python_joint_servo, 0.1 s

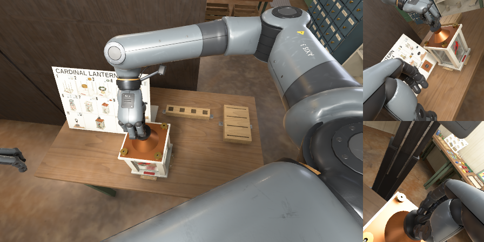R joints 76 47 -74 107 123 -80 -84, 412 -15 1128, -1 0 -100, -90 44 1, 16, tips 16 30 123, 25 62 125, 6 63 125, -13 40 64. L joints 94 124 -121 120 -47 46 105, 385 329 1167, -1 1 -100, -50 87 1, 45, tips 17 -16 123, 26 -77 125, 6 -77 125, -13 -40 66. Torso joints 850. Base. Head -23 57. Camera 115 -27 1591, 50 -21 -84, -39 -92 0
right.servo_j([1.329, 0.820, -1.297, 1.864, 2.143, -1.396, -1.473])
right.gripper.move(0.016)
right.move_thumb(0.016, 0.030, 0.123)
right.move_index(0.025, 0.062, 0.125)
right.move_middle(0.006, 0.063, 0.125)
right.move_ring(-0.013, 0.040, 0.064)
left.servo_j([1.637, 2.165, -2.115, 2.096, -0.817, 0.802, 1.824])
left.gripper.move(0.045)
left.move_thumb(0.017, -0.016, 0.123)
left.move_index(0.026, -0.077, 0.125)
left.move_middle(0.006, -0.077, 0.125)
left.move_ring(-0.013, -0.040, 0.066)
torso.move(0.850)
base.move(0.000, 0.000, 0.000)
head.move(-0.401, 1.001)

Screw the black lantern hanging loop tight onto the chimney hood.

right.servo_j([1.277, 0.984, -1.301, 2.034, 2.054, -1.087, -1.089])
right.gripper.move(0.001)
right.move_thumb(0.018, 0.044, 0.120)
right.move_index(0.024, 0.055, 0.123)
right.move_middle(0.006, 0.054, 0.122)
right.move_ring(-0.013, 0.040, 0.061)
left.servo_j([1.621, 2.159, -2.109, 2.094, -0.809, 0.794, 1.815])
left.move_index(0.027, -0.077, 0.125)
torso.move(0.852)
